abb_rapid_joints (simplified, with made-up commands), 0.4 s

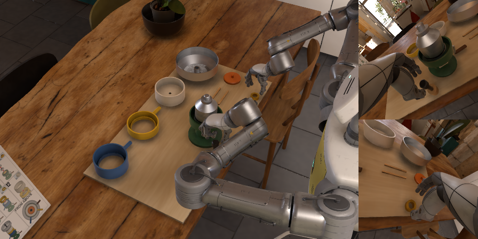R joints 85 121 -112 127 -132 50 -95, 373 -555 74, 0 0 -100, 76 -65 0, 54, tips 13 16 134, 25 86 135, 7 85 135, -11 44 71. L joints 86 16 -81 121 47 -96 106, 474 -174 141, -1 0 -100, -97 25 1, 46, tips 14 -20 134, 25 -82 135, 7 -82 135, -11 -43 71. Torso joints 644. Base. Camera 314 924 1396, 18 -67 -72, -97 -25 -1
T_ROB_R: MoveAbsJ [85.0,120.8,-111.9,127.5,-131.9,49.8,-94.9], v10, fine, tool0;
T_ROB_R: g_MoveTo 53.8;
T_ROB_R: Set_thumb [12.9,15.8,133.7];
T_ROB_R: Set_index [25.4,86.2,135.4];
T_ROB_R: Set_middle [6.7,85.4,135.4];
T_ROB_R: Set_ring [-11.1,43.8,71.0];
T_ROB_L: MoveAbsJ [86.3,15.5,-80.6,120.5,47.2,-96.2,106.4], v10, fine, tool0;
T_ROB_L: g_MoveTo 45.9;
T_ROB_L: Set_thumb [13.5,-19.7,134.0];
T_ROB_L: Set_index [25.5,-81.8,135.4];
T_ROB_L: Set_middle [6.6,-81.8,135.4];
T_ROB_L: Set_ring [-10.6,-43.2,70.8];
Set_torso [644.0];
Set_base [0.0,0.0,0.0];

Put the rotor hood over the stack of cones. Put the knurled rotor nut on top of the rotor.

T_ROB_R: MoveAbsJ [83.1,118.7,-114.2,126.3,-136.3,47.0,-91.3], v60, fine, tool0;
T_ROB_R: g_MoveTo 53.7;
T_ROB_R: Set_thumb [13.0,15.5,133.7];
T_ROB_R: Set_index [25.4,85.2,135.5];
T_ROB_R: Set_middle [6.8,86.0,135.4];
T_ROB_R: Set_ring [-11.2,43.8,70.7];
T_ROB_L: MoveAbsJ [86.3,15.5,-80.6,120.6,47.2,-96.2,106.4], v10, fine, tool0;
T_ROB_L: g_MoveTo 45.8;
T_ROB_L: Set_thumb [13.1,-19.3,133.9];
T_ROB_L: Set_index [25.3,-81.9,135.4];
T_ROB_L: Set_middle [6.6,-81.3,135.4];
T_ROB_L: Set_ring [-10.6,-43.2,70.9];
Set_base [0.0,-0.1,0.0];
